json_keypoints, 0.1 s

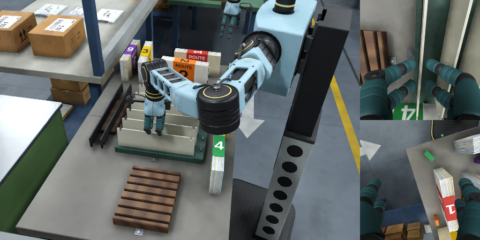R 312 -344 182, 0 0 -100, 0 100 0, 112, tips 19 -66 131, 19 66 131, -19 66 131, -19 -66 131. L 334 349 93, 2 1 -100, 31 -95 0, 13, tips 19 16 130, 19 -13 129, -19 -14 129, -19 14 129. Base. Camera -83 1088 811, 32 -71 -62, -91 -42 2
{"right": {"points": [312.1, -343.6, 302.0, 311.9, -409.6, 182.1, 311.9, -277.9, 182.0], "thumb": [18.6, -65.9, 131.1], "index": [18.6, 65.7, 131.2], "middle": [-18.6, 65.7, 131.2], "ring": [-18.6, -65.7, 131.2]}, "left": {"points": [332.0, 347.7, 213.5, 339.2, 333.3, 93.4, 329.0, 364.3, 93.5], "thumb": [18.5, 15.8, 129.6], "index": [18.6, -13.0, 128.8], "middle": [-18.6, -13.5, 129.3], "ring": [-18.6, 14.2, 129.4]}, "base": [0.0, 0.0, 0.000]}

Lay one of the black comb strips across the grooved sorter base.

{"right": {"points": [312.0, -343.8, 302.0, 311.8, -409.8, 182.1, 311.8, -278.1, 181.9]}, "left": {"points": [358.4, 333.8, 227.1, 367.2, 321.5, 107.1, 353.4, 349.0, 107.2], "thumb": [18.5, 16.8, 130.6], "index": [18.6, -15.0, 129.8], "middle": [-18.6, -14.5, 130.3], "ring": [-18.6, 14.2, 130.4]}, "base": [-0.1, -0.1, 0.000]}
